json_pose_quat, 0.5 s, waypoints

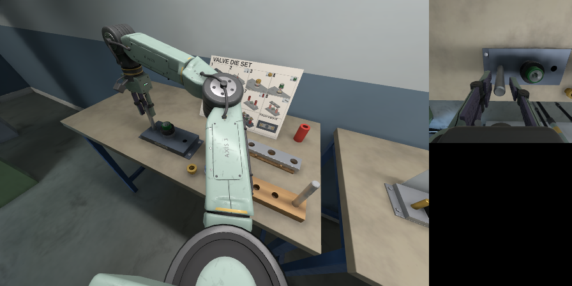R 696 377 135, 0 1 -100, -30 -96 -1, 36. Base. Head 10 46. Camera 235 14 469, 69 12 -72, 17 -99 0
{"arm": {"position": [0.696, 0.377, 0.135], "rotation": [0.006, -0.989, 0.149, 0.002], "gripper": 0.036}, "base": [0.000, 0.000, 0.000], "head": [0.171, 0.800]}

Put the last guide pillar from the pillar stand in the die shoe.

{"arm": {"position": [0.696, 0.377, 0.158], "rotation": [0.005, -0.989, 0.150, 0.002]}}
